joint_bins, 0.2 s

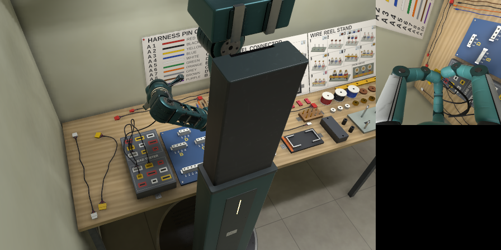R joints -94 -14 141 -90 -110 -127, 259 136 1061, 59 -15 -79, -78 15 -61, 8, tips 0 -4 129, 12 7 137, -16 9 137. Torso joints 775. Base. Camera -611 385 1924, 61 -26 -75, -37 -93 2

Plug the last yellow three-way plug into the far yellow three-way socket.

170 123 129 186 133 134 1 128 128 128 128 128 128 128 128 128 128 128 128 128
